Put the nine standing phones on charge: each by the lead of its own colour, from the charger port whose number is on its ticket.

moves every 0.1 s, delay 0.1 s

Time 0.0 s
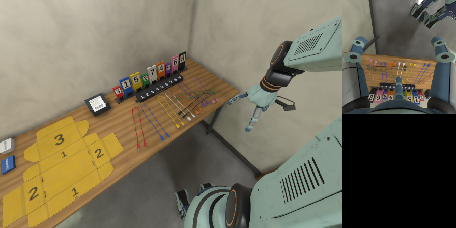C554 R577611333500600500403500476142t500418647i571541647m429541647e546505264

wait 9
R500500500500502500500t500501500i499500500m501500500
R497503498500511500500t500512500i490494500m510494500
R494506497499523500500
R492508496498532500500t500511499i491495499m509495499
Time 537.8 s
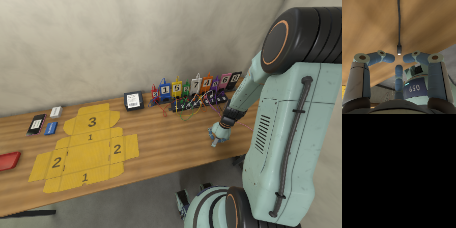C554 R557670326491598485549491413020t500481632i516509632m484509633e554527308

R501510501
R501519502
R501520502500501501500
R501516501
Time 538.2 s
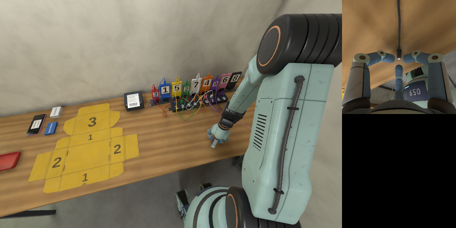C554 R558677327490598485548491413020t500481632i516509632m484509633e555532313

R501514499501500500500
R500511499t500505500i496498500m504498500
R499506499t500502499i497499498m503498498
R499503499t500503498i496498497m505497498
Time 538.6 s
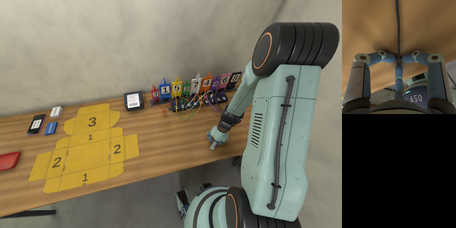C554 R558680326491598485548492413015t500484632i513508631m486508631e556535316

R499503499
R499502499t500502499i498498499
Rm502499501
Ri498498499
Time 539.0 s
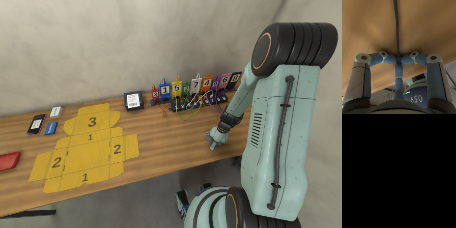C554 R557681326491599486548492413012t500485630i512507630m489507629e556535316

Rt500502500i497498499
hold
hold
Ri497498498
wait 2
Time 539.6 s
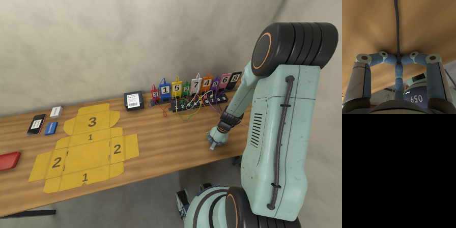C554 R557680326491599486548492413011t500486631i512507631m489506629e556535316

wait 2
R500501500t500501499i499499499
R500500500t500499500i501500500m499500500
Rt500498500i502501500m498501500
R500499500499500501500t500498500
R500499500497500502500
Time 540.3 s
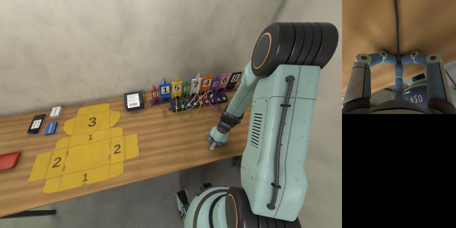C554 R557680326491598485548492413013t500484631i513508631m488507629e556535316

R500498501494499503500t500499500i501501500
R500498502491498505500t500499501i502501501m498501502
R501499503492499505500t500499501m497502502
R502500503494499503500t500499501m497502502
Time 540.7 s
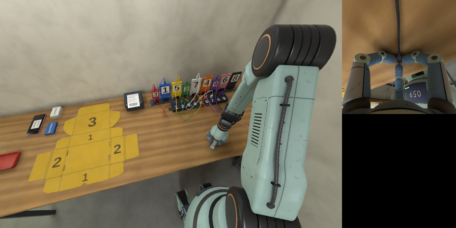C554 R557680326485596476550486415017t500483631i514509631m487508630e558538318

Rt500499501m498501502
R501500501i501500501
hold
R500500500
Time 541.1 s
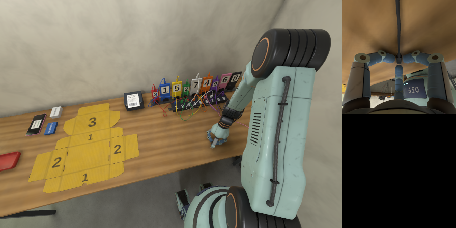C554 R558679327484595472551484416020t500482632i516509632m484509633e558539319

Rt500504500i496498500m504498500
R500501500t500502499i497499498m503498498
R500502501501499500500t500502499
R501502501t500502499i498499498m503498498
R501502501t500501500i499499500m502499500
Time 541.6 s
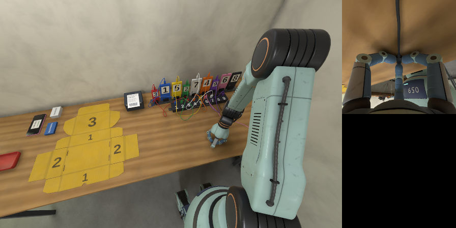C554 R558680327484595473552484416014t500485631i513508631m487507631e558539319

hold
Ri498498500
Rt500501500i498498499m502499499
Ri497498499
Rt500502499i497498498m503498498
Ri496497498m504498497
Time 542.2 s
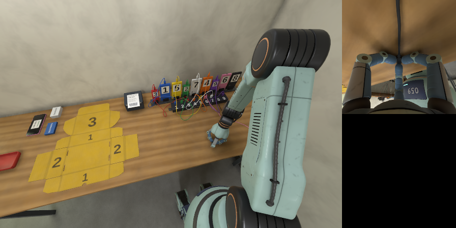C554 R558680327484595473552484416012t500486631i512508631m487507631e558539319

Ri497498498m503499498
R500501500t500501500i499499500m501500500
R500500500t500499500i501501500m499501500
R500499500t500498500i502501500m498501500
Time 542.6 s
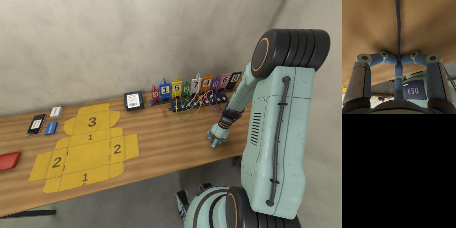C554 R558680327484595473552484416012t500486631i512508631m488507631e558539319

R500499500499500500500t500498500m498501500
R501499502497500502500
R501500503495500503500t500502502i498498502m502499502
R501502503496501502500t500501501i499499500m502499500
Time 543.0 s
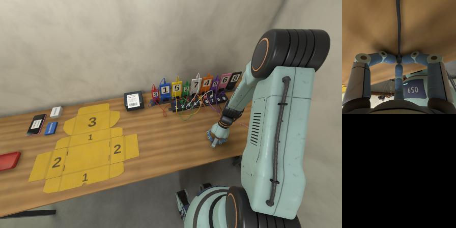C554 R558680328482593469552482417015t500484631i513508631m486508632e559540320

R501503501t500503501i498498501m502499501
R501503500500500500500t500500499i500499499m501499499
Rt500502499i497497498m503498498
Ri497497497
